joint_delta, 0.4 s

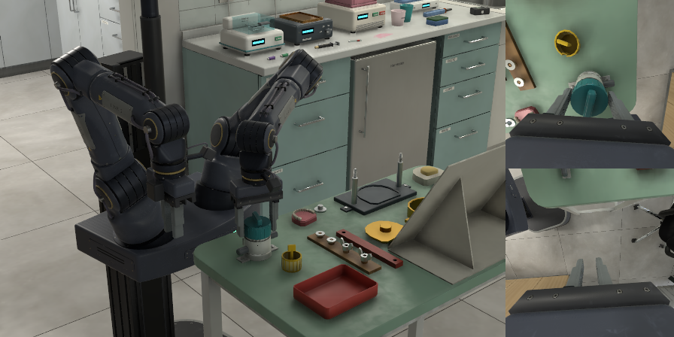R joints 7 6 0 89 -20 83 -83, 408 -347 1029, 0 0 -100, 98 -20 0, 23. L joints -21 50 39 82 -42 79 -137, 409 -97 930, 0 0 -100, -46 -89 0, 69. Torso joints 426. Camera 1432 -1236 1742, -62 68 -40, 74 67 -1

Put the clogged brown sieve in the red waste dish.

L500500500500500500501479
